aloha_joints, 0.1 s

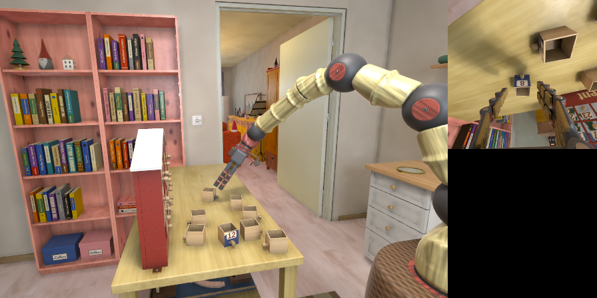R joints 64 23 30 71 41 36 -72, 465 -652 92, 52 -21 -83, 37 93 0, 70. Torso joints 60. Base. Camera 650 369 448, -19 -96 -19, -98 20 -2
[1.118, 0.405, 0.523, 1.242, 0.708, 0.623, -1.250, 0.53, 0.060, 0.000, 0.000, 0.000]

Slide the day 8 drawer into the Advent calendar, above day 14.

[1.109, 0.441, 0.542, 1.215, 0.747, 0.591, -1.287, 0.53, 0.060, 0.000, 0.000, 0.000]
